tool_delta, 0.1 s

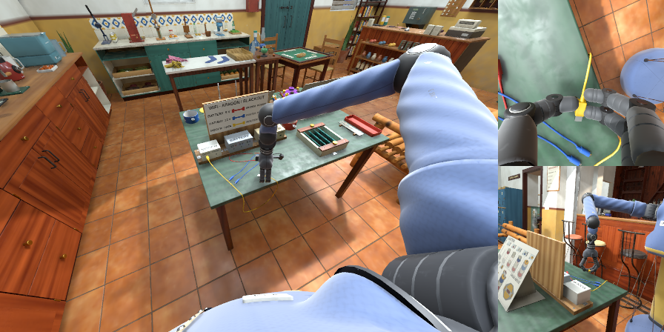R 78 682 578, 0 100 -1, -2 -1 -100, 6, tips 0 -15 156, 15 13 160, -15 14 160. Base. Camera 710, 0 72 69, 100 0 0

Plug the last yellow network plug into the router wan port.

R511486483500499508494t500517490i500484491m500483490 B500500500
